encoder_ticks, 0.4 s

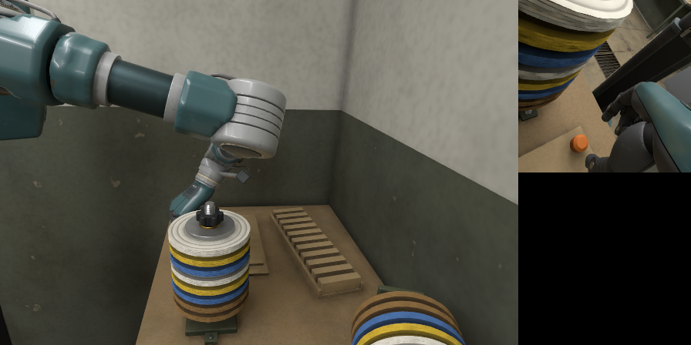R joints 75 26 -111 97 105 -85 -124, 348 -63 92, 0 0 -100, -98 -21 0, 30, tips 15 15 124, 15 77 125, 6 43 74, -10 40 66, -22 39 59. Torso joints 775. Base. Camera 135 -718 527, 48 80 -36, 86 -50 4
2900,2349,790,3148,3241,1085,633,30,15,15,124,15,77,125,6,43,74,-10,40,66,-22,39,59,775,0,0,2048

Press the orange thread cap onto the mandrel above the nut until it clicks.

2862,2322,775,3099,3206,1096,591,30,15,16,124,16,78,125,6,43,74,-10,41,66,-21,40,59,775,0,0,2048
